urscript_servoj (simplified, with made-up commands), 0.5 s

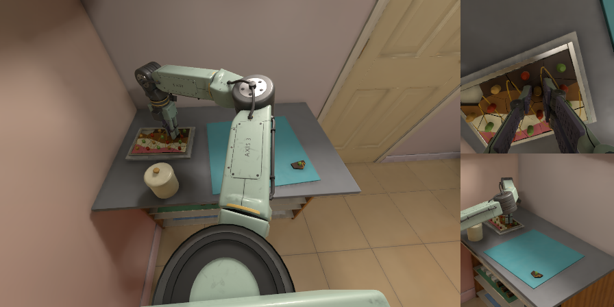R joints 20 104 -98 82 -75 84 85, 776 211 43, 0 0 -100, -41 -91 0, 19. Torso joints 497. Base. Camera 232 -5 540, 63 -4 -77, -7 -100 0
servoj([0.3436, 1.8106, -1.7068, 1.4276, -1.3146, 1.4692, 1.4762])
rq_move(215)
set_torso([0.497])
set_base([0.000, 0.000, 0.0000])

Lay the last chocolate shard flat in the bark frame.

servoj([0.3437, 1.8206, -1.6988, 1.4240, -1.3056, 1.4797, 1.4735])
rq_move(235)
